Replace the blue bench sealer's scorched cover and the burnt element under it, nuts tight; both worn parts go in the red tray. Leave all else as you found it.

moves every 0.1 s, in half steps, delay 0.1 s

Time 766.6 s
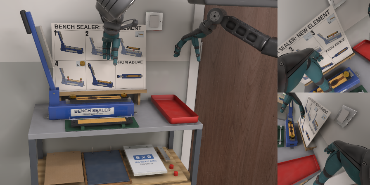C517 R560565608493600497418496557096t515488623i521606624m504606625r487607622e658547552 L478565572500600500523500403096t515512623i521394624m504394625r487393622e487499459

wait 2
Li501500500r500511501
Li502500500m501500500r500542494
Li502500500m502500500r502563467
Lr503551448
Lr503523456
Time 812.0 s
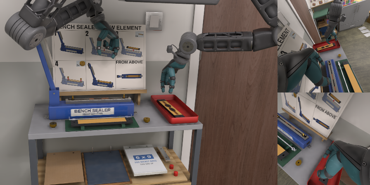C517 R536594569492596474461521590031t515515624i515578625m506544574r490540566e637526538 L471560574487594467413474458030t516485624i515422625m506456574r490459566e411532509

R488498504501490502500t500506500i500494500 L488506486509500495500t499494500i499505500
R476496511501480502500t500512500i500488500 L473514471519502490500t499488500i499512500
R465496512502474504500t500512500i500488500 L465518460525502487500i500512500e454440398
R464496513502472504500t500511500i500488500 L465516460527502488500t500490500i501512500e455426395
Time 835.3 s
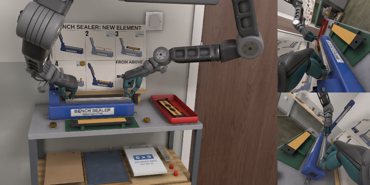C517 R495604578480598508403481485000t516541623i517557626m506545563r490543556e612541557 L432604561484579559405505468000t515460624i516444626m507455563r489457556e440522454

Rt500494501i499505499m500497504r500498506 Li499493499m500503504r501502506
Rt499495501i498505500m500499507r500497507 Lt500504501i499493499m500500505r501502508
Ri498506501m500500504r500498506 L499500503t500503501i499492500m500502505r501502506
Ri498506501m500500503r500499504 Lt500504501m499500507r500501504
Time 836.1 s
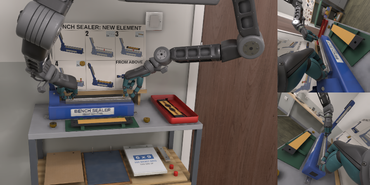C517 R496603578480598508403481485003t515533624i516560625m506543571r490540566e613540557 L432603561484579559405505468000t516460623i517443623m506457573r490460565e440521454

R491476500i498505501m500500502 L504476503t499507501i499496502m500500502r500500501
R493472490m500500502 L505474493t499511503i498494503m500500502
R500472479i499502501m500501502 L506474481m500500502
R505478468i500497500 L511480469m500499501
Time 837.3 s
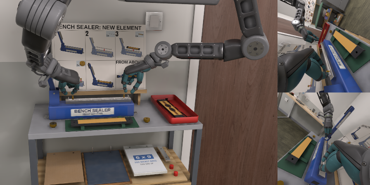C517 R496597570480598508403481485004t515533624i515561626m506544575r490540566e615540551 L435596553484579559405505468004t515467625i515440626m506456574r490460566e443514447

Le463482499
Le439470501
L497500499e428466505
L497500499501500502500e428464509
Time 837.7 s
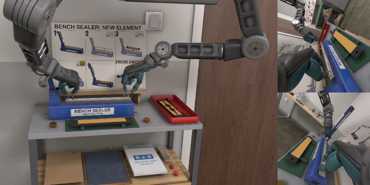C517 R496597570480598508403481485004t515533624i515561626m506544575r490540566e615540551 L435596553484579559405505468004t515467625i515440626m506456574r490460566e432509447

Le430464513
L498498501e434466517
Le439470521
Le446472522
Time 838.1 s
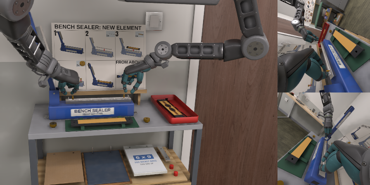C517 R496597570480598508403481485004t515533624i515561626m506544575r490540566e615540551 L435596554484579559405505468004t515467625i515440626m506456574r490460566e418502451

Le451474524
Le459478522
Re503496523
Re507488551
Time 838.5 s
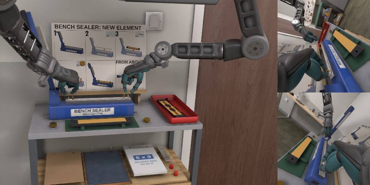C517 R495597570480598508403481485004t515533624i515561626m506544575r490540566e615540553 L435596553484579559405505468004t515467625i515440626m506456574r490460566e410498455

Re509480568
Re506476570
Re502476567
Re498476564
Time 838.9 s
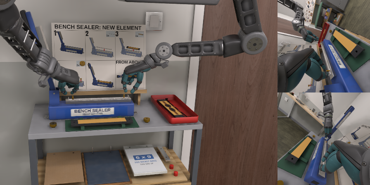C517 R496597570480598508403481485004t515533624i515561626m506544575r490540566e616536566 L435596553484579559405505468004t515467625i515440626m506456574r490460566e410498454

Re496474561
Re493474558
Re490474558
R500500500497502499500t500493500i500507500e490476549 Lt500506500i499493500
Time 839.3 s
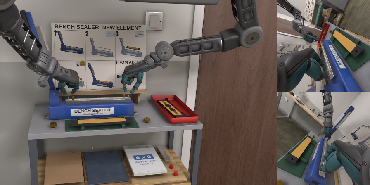C517 R496597570480598508403481486004t515533624i515561626m506544575r490540566e615530579 L435596553484579559405505468004t515467625i515440626m506456574r490460566e410498454

R500500496496506500500t500481500i500519500e497490515 L501500497497494499500t500518500i499482500
R500502491496512500500t500479500i500520500 L503502496496486497500t500521500i500479500
R501504481492520502500 L506502494494476497500
R501504477490528503500 L508502494491470496500
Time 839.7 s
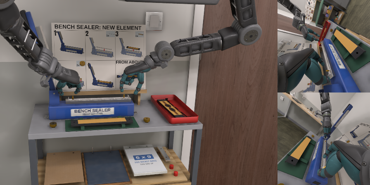C517 R496597568480598506402480495034t515513624i515580626m506544575r490540566e615531577 L435597553479581555409505459034t515486625i515419626m506456574r490460566e410497454

R501504477488532504500 L509502495490466494500
R501504477488534502500 L506502494490464494500
R501504477488534502500 L509502495490464494500
R501504477488532504500 L506502494489464497500
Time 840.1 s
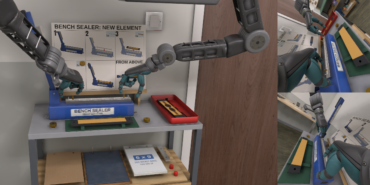C517 R496598563479598502404479520037t515511624i515582626m506544575r490540566e618537560 L437597551471586542422505437037t515489625i515418626m506456574r490460566e403493460

R503504476488532504500 L506502494489464497500
R503504476488532502500e501512422 L506504494490464494500
R501506477489534501500e495510423 L510504493490464494500
R500510479490534503500e493508420 L508506494491462496500e500518509
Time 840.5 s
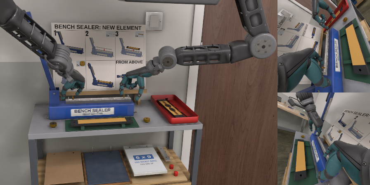C517 R496599557476597499414480546037t515511624i515582626m506544575r490540566e618539544 L438599549464590525445501417037t515489625i515418626m506456574r490460566e400494464

R501514481488532504500e490504417 L508508494493464495500e501522511
R502518483488532502500e486502419 L508510494495464496500e512526501
R501520486488532502500e481498422 L509512491495462496500
R500522484488534504500e477496424 L509512491496462497500
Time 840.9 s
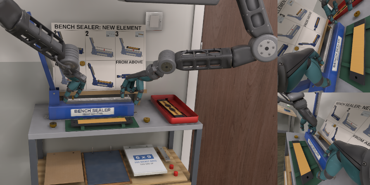C517 R496602554474596496425483564037t515511624i515582626m506544575r490540566e615540527 L439600547462592513466499406037t515489625i515418626m506456574r490460566e402500464

R501520486490534503500e474492426 L507514492496462497500
R501520486489532501500e472490427 L506514490498462496500
R501520486488532502500e468488428 L506514490498462496500
R500522484488532502500e466486432 L506514490498464496500
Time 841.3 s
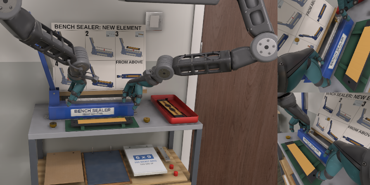C517 R496606551470595494443487581037t515511624i515582626m506544575r490540566e610538512 L441603544463593500493497400037t515489625i515418626m506456574r490460566e413507458

R500520484488532502500e463484436 L511520483499466498500
R500520484488534504500e464484442 L513526470502470499500
R503520485490534503500e469488460 L518532458504474500500
R501520486489530501500e477494478 L519534456507478501500
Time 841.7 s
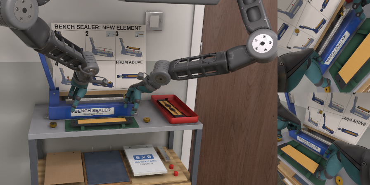C517 R497611548466594493464494593037t515511624i515582626m506544575r490540566e603535501 L443609538465593493515498401037t515489625i515418626m506456574r490460566e425512453

R500514491491522500500e485500492 L517528464507484501500
R499510494494516501500e492502498 L512520476504490500500
L505510488503496501500
hold
